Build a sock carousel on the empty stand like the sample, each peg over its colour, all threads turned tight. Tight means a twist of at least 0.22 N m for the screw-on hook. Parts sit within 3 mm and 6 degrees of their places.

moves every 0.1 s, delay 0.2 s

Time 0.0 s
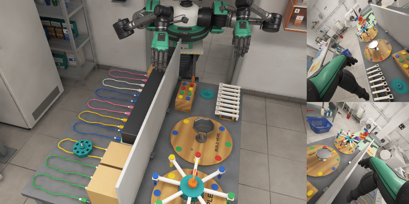C543 R511665487500600501491501400096t515488623i521606624m504606625r487607622l472604602e457659560 L604667521500600500509500600096t515512623i521394624m504394625r487393622l472396602e669662582

hold
B497498498
B490494494
B480487488
B471481482
B462476477
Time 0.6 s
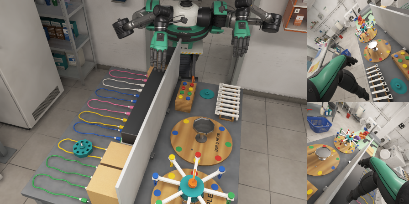C543 R509665489499600501489501401096t515488623i521606624m504606625r487607622l472604602e456659563 L602667522500600500510500600096t515512623i521394624m504394625r487393622l472396602e668662583

B456473473
B453471471
B453471471
B455473472
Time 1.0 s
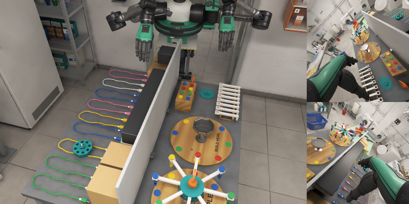C543 R490665510500600501483501402096t515488623i521606624m504606625r487607622l472604602e445659584 L585667537500600500517500599096t515512623i521394624m504394625r487393622l472396602e658662591

R501500499 B459475475
B465478478
B472483483
B482489489
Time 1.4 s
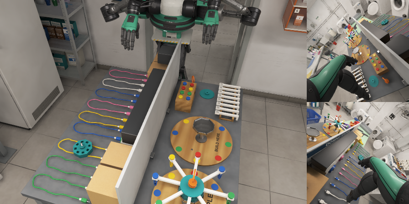C543 R472664535500600500475500403096t515488623i521606624m504606625r487607622l472604602e432659613 L569667554500600499524501597096t515512623i521394624m504394625r487393622l472396602e645662602

B492495496
B499495499
B501489500
B500479500
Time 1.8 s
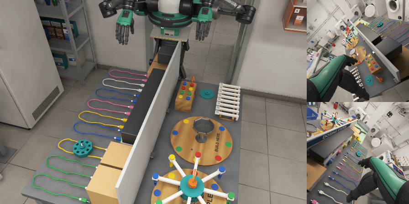C543 R467664545500600500472500404096t515488623i521606624m504606625r487607622l472604602e427659626 L564666561501600499527501596096t515512623i521394624m504394625r487393622l472396602e640662608

B498471501
B497463500
B497456500
B497450500
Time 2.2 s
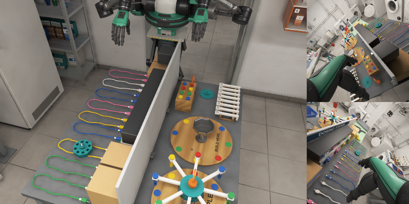C543 R459665546499600501473501404096t515488623i521606624m504606625r487607622l472604602e421659627 L556667562500600500527500596096t515512623i521394624m504394625r487393622l472396602e633662610

B497446501
B497443500
B497441500
B496439500
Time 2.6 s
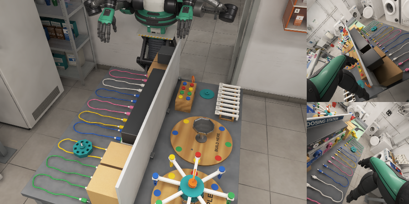C543 R436665554499600501473501404096t515488623i521606624m504606625r487607622l472604602e396659636 L533667570500600500527500596096t515512623i521394624m504394625r487393622l472396602e608662619

B496439501
B497441501
B497444500
B497448500
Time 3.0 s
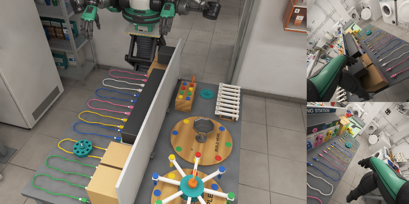C543 R414664562500600501473501404096t515488623i521606624m504606625r487607622l472604602e378659642 L512667578500600499527500596096t515512623i521394624m504394625r487393622l472396602e590662625

B497453500
B498460500
B498467500
B498474500
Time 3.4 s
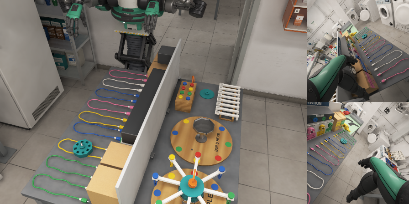C543 R392665569500600501473501404096t515488623i521606624m504606625r487607622l472604602e353659651 L490667586501600499527500596096t515512623i521394624m504394625r487393622l472396602e566662633

B499482500
B500491500
B500497503
B500496508
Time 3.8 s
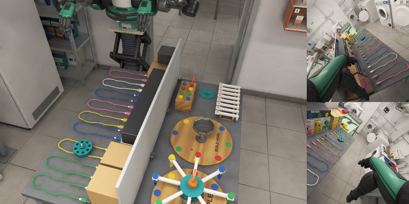C543 R385665572500600501473501404096t515488623i521606624m504606625r487607622l472604602e346659654 L482667589501600499527500596096t515512623i521394624m504394625r487393622l472396602e558662636

B500491515
B500485521
B500480528
B501476535
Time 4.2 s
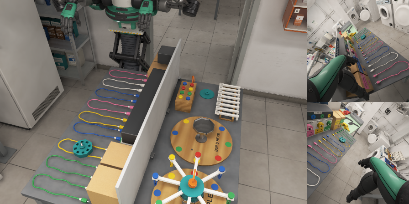C543 R388664570499600501476501403096t515488623i521606624m504606625r487607622l472604602e345659652 L485667590500600500524500597096t515512623i521394624m504394625r487393622l472396602e558662639

B501472543
B502469549
B502465555
B502461560
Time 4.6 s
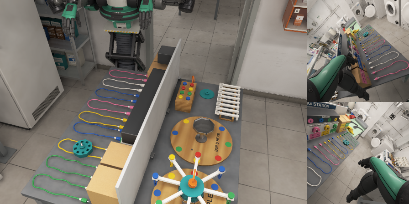C543 R392665566499600501488501401096t515488623i521606624m504606625r487607622l472604602e340659641 L486667598500600500511500599096t515512623i521394624m504394625r487393622l472396602e553662657

B502457565
B503454569
B504452574
B504450578
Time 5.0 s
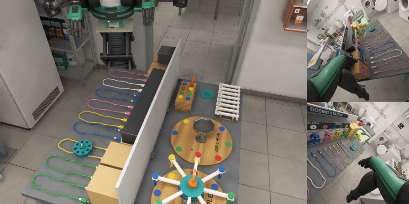C543 R401664562499600500506500400096t515488623i521606624m504606625r487607622l472604602e336659626 L487667610500600500493500600096t515512623i521394624m504394625r487393622l472396602e542662680

B504448581
B504446583
B504444586
B504443587
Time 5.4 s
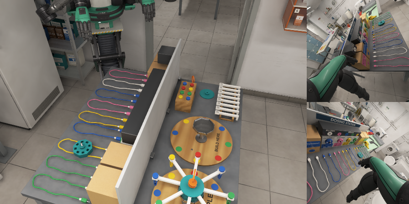C543 R412665558499600500526501404096t515488623i521606624m504606625r487607622l472604602e336659611 L487667623500600500473500596096t515512623i521394624m504394625r487393622l472396602e529662700

B504442588
B505442588
B505443589
B505444588
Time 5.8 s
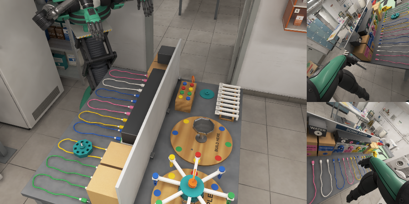C543 R425664558499600500550500413096t515488623i521606624m504606625r487607622l472604602e338659589 L481667639501600500450501586096t515512623i521394624m504394625r487393622l472396602e504662724

B504444586
B504445583
B504447581
B504449578
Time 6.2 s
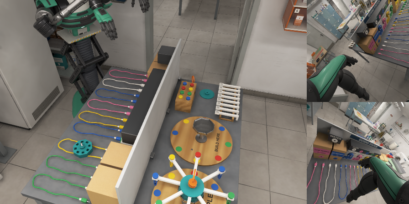C543 R439664560499600500570501429096t515488623i521606624m504606625r487607622l472604602e347659569 L473667653500600500430500571096t515512623i521394624m504394625r487393622l472396602e473662740

B503452575
B503454570
B503457566
B502460561
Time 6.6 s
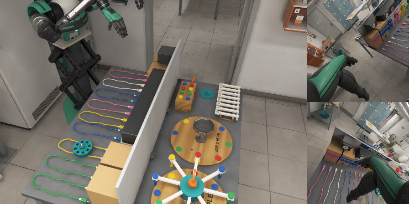C543 R450665565499600500584501446096t515488623i521606624m504606625r487607622l472604602e359659552 L462667662501600500416500554096t515512623i521394624m504394625r487393622l472396602e442662748

B502465555
B501468549
B501472543
B501476536
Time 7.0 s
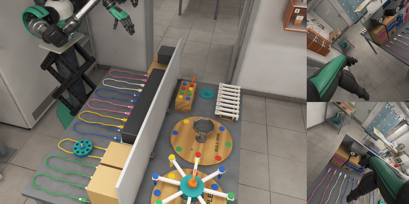C543 R457664570499600500592501461096t515488623i521606624m504606625r487607622l472604602e370659542 L453667668501600500408500538096t515512623i521394624m504394625r487393622l472396602e418662750

B501481529
B500485523
B500490516
B500495508
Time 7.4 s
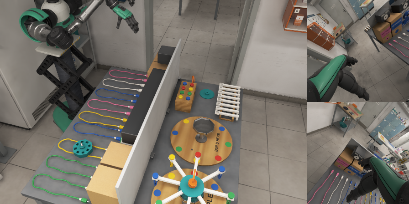C543 R462665574499600500596501471096t515488623i521606624m504606625r487607622l472604602e380659536 L447667671500600500404500528096t515512623i521394624m504394625r487393622l472396602e401662748

B500497502
B500494500
B501487500
B501479500
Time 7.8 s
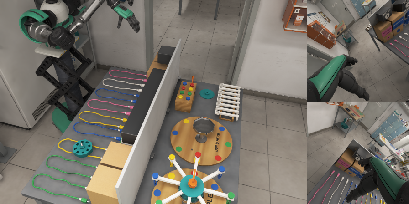C543 R463664575499600500596501472096t515488623i521606624m504606625r487607622l472604602e381659535 L446667672500600500404500527096t515512623i521394624m504394625r487393622l472396602e399662748

B502472500
B502465500
B502459501
B502454501
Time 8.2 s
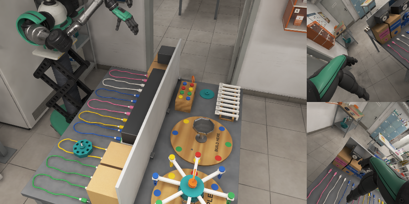C543 R460664564499600499596501472096t515488623i521606624m504606625r487607622l472604602e378659524 L444667661500600500404500527096t515512623i521394624m504394625r487393622l472396602e396662736

B503449500
B503444500
B503440500
B504437501
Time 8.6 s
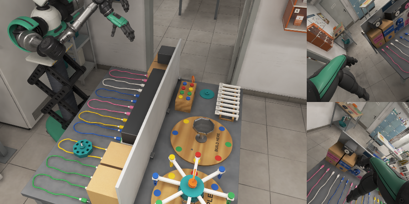C543 R456664547499600499596501473096t515488623i521606624m504606625r487607622l472604602e375659510 L440667644500600500404500527096t515512623i521394624m504394625r487393622l472396602e393662722

B504434501
B504432501
B504431500
B504431500
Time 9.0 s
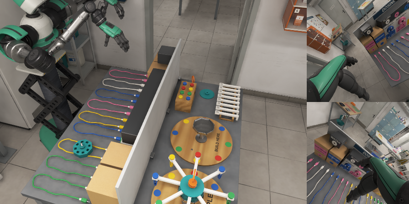C543 R450665521499600500596501473096t515488623i521606624m504606625r487607622l472604602e369659484 L434667618500600500404500526096t515512623i521394624m504394625r487393622l472396602e387662697

B504431500
B503432500
B503434501
B503437501
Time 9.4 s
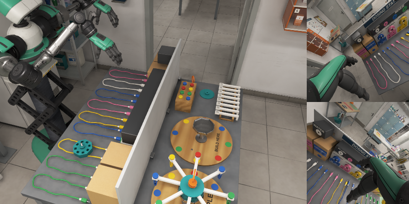C543 R444665492499600500596501473096t515488623i521606624m504606625r487607622l472604602e363659456 L427667589500600500404500527096t515512623i521394624m504394625r487393622l472396602e380662669

B504441500
B503445500
B503450500
B503455501
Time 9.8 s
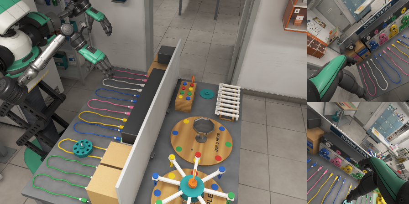C543 R438665464499600500596501473096t515488623i521606624m504606625r487607622l472604602e356659425 L421667561501600501404500526096t515512623i521394624m504394625r487393622l472396602e373662637

B503461500
B502467500
B501473500
B501480500
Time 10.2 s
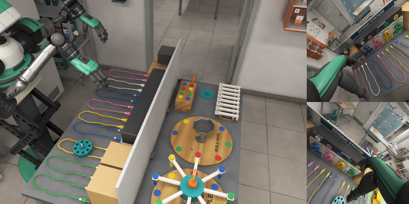C543 R435665449499600500596501473096t515488623i521606624m504606625r487607622l472604602e353659412 L418667546500600501404500526096t515512623i521394624m504394625r487393622l472396602e370662624

B500488500
hold
hold
hold
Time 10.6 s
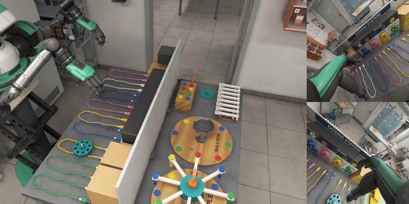C543 R433665442499600500596501473096t515488623i521606624m504606625r487607622l472604602e351659403 L416667539501600501404500526096t515512623i521394624m504394625r487393622l472396602e368662615

hold
hold
L499499498
hold
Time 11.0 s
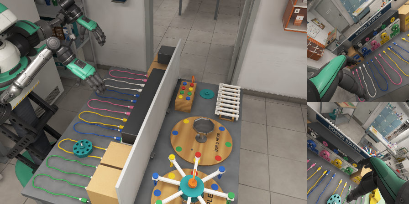C543 R433665443499600499596501473096t515488623i521606624m504606625r487607622l472604602e351659403 L416667540500600500404500526096t515512623i521394624m504394625r487393622l472396602e368662616

hold
hold
hold
R500500502502500500500
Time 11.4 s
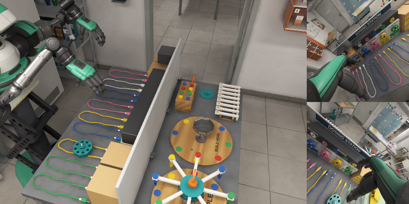C543 R433665443499600500596501473096t515488623i521606624m504606625r487607622l472604602e351659403 L416667540500600500404500526096t515512623i521394624m504394625r487393622l472396602e368662615

R501502505504499499500
R502503510508498499500e499501498
R502504515511498499500e498500497
R502503520515498498500e496501495
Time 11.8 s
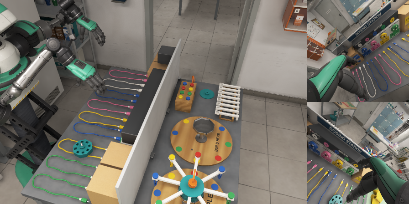C543 R433665444500600504597501474096t515488623i521606624m504606625r487607622l472604602e351659403 L416667540500600500404500526096t515512623i521394624m504394625r487393622l472396602e368662615

R501503524519498498500e494502493
R500502528523499499500e494503493
R499499531526499500500e494504493
R498495534530500502500e495505494
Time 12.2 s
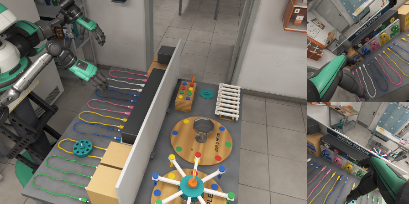C543 R434667454501596526597505477096t515488623i521606624m504606625r487607622l472604602e350660401 L416667540500600500404500526096t515512623i521394624m504394625r487393622l472396602e368662615

R496491536535501503500e493506492
R495485535539502505500e492506491
R494479532543504508500e489507489
R494471527547506511500e490506490
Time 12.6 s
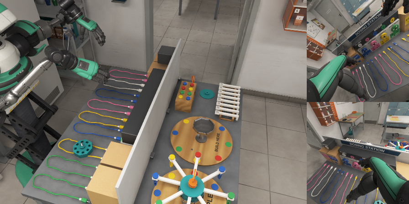C543 R433663470499575566597518482096t515488623i521606624m504606625r487607622l472604602e347661398 L416667540500600500404500526096t515512623i521394624m504394625r487393622l472396602e368662615

R496464519550507515500e488506489
R499460508552509518500e489507490
R505457496555511521500e487508489
R511458481558512524500e486507489
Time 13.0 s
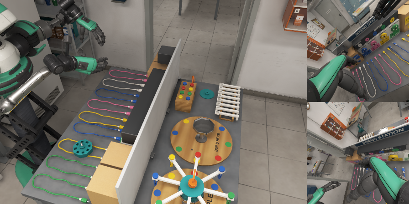C543 R431649482498518598590544494096t515488623i521606624m504606625r487607622l472604602e343664394 L416667540500600500404500526096t515512623i521394624m504394625r487393622l472396602e368662615

R517464466560513528500e485509489
R524473450561515531500e486508490
R528486438562516532500e485507490
R528503433561517533500
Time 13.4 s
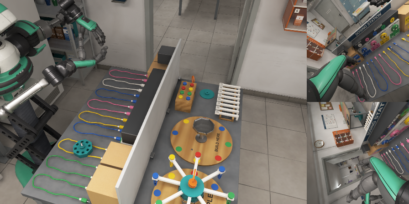C543 R437630472524444579570567526096t515488623i521606624m504606625r487607622l472604602e338667390 L416667540500600500404500526096t515512623i521394624m504394625r487393622l472396602e368662615

R521515444558515531500
R508514461555512525500e493507496
R495501469557511520500e493504496
R485489467560510516500e493500496
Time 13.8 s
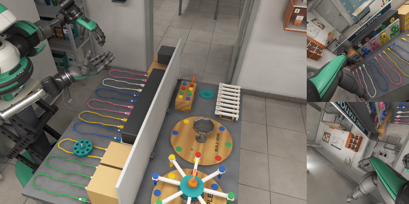C543 R449631445568427508551554567096t515488623i521606624m504606625r487607622l472604602e332669386 L416667540500600500404500526096t515512623i521394624m504394625r487393622l472396602e368662615

R478488465562509515500e492499496
R473497467561509514500e492500496
R471508473559509515500e492498496
R475523479557509517500e495496498
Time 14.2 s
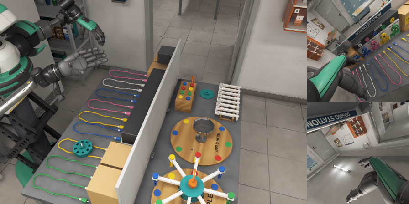C543 R443629429579467448554499584096t515488623i521606624m504606625r487607622l472604602e329670384 L416667540500600500404500526096t515512623i521394624m504394625r487393622l472396602e368662615

R484532486552509520500e498494499
R490537491546509522500e500490500
R490537497541509522500e502490501
R486534501537510522500e502490501
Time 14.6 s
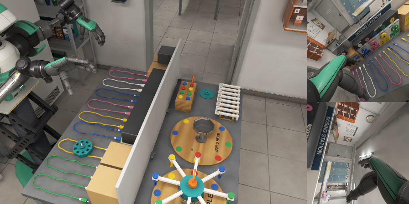C543 R434642420570535438571459557096t515488623i521606624m504606625r487607622l472604602e326669383 L416667540500600500404500526096t515512623i521394624m504394625r487393622l472396602e368662615

R483530505533510521500e502492501
R480525507530510520500e501491501
R479520509526509519500e499491500
R478516510523509517500e500491501
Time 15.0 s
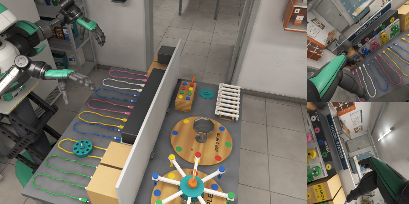C543 R427658422544580460590463524096t515488623i521606624m504606625r487607622l472604602e327665383 L416667540500600500404500526096t515512623i521394624m504394625r487393622l472396602e368662615

R479513510520508516500e501495501
R480510509516507515500e501494501
R482507508513507513500e501495501
R485505507511506511500e501496501
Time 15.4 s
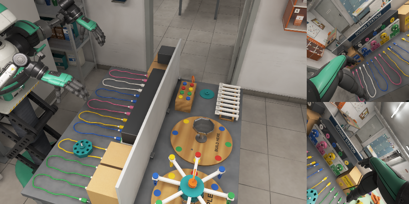C543 R416666427516598486599484502096t515488623i521606624m504606625r487607622l472604602e326661383 L416667540500600500404500526096t515512623i521394624m504394625r487393622l472396602e368662615

R488503507509504509500e501496501
R490502505506503507500
R493501503504502504500
R497500501502501502500
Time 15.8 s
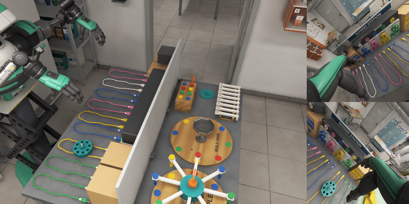C543 R410668430502600498600498493096t515488623i521606624m504606625r487607622l472604602e326660384 L416667540500600500404500526096t515512623i521394624m504394625r487393622l472396602e368662615

R499500500
hold
hold
hold
Ri501500500r500494501l500499501
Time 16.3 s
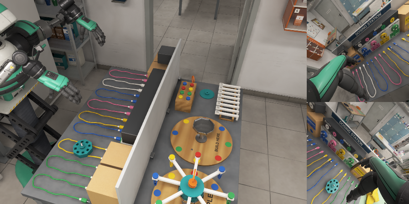C543 R409668431500600500600500492096t515488623i521606624m504606625r487607622l472604602e326660384 L416667540500600500404500526096t515512623i521394624m504394625r487393622l472396602e368662615

Ri502500500m501500500r500467498l502482507
Rm502500500r502438474l505451500
Ri502500500r502445453l507438474
Rr503470452l505457454
Rr501493473l503485459
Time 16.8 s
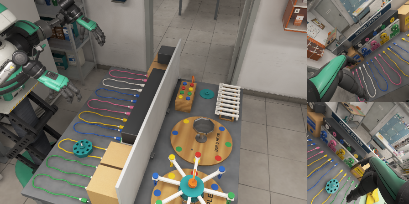C543 R409668431500600500600500492096t515488623i523606624m505606625r487555608l474568608e326660384 L416667540500600500404500526096t515512623i521394624m504394625r487393622l472396602e368662615

Rr500499491l500499480
Rl500500494
R500505500t500505501i500492501m500495500r500501496l500500498
R500515500t500510501i500486501m500489500
